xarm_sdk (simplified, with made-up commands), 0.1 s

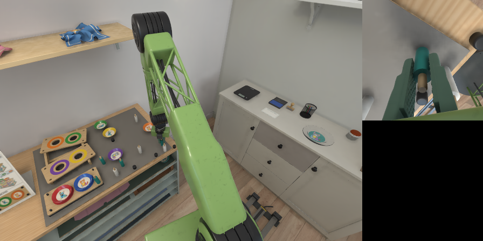R 709 5 35, 0 0 -100, -49 -87 0, 19. Base. Camera 16 162 921, 66 -28 -69, -39 -92 0
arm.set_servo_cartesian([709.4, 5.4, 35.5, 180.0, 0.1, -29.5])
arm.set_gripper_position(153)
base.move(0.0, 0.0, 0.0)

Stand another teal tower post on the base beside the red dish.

arm.set_servo_cartesian([709.4, 5.4, 47.5, 180.0, 0.1, -29.5])
arm.set_gripper_position(73)
base.move(0.0, 0.1, 0.0)
